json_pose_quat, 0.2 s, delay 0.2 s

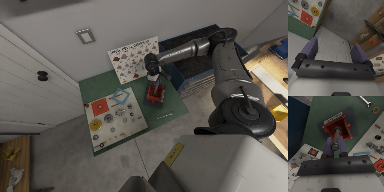R 359 -352 1048, -33 -9 -94, -26 97 0, 15. L 486 395 1433, 0 0 -100, 0 100 0, 94. Base. Head -47 68. Camera 198 -42 1628, 25 -28 -93, -74 -68 0
{"right": {"position": [0.359, -0.352, 1.048], "rotation": [0.171, 0.127, -0.977, 0.022], "gripper": 0.015}, "left": {"position": [0.486, 0.395, 1.433], "rotation": [0.000, 0.000, 1.000, 0.000], "gripper": 0.094}, "base": [0.000, 0.000, 0.000], "head": [-0.829, 1.187]}

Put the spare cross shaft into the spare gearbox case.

{"right": {"position": [0.359, -0.352, 1.028], "gripper": 0.009}}
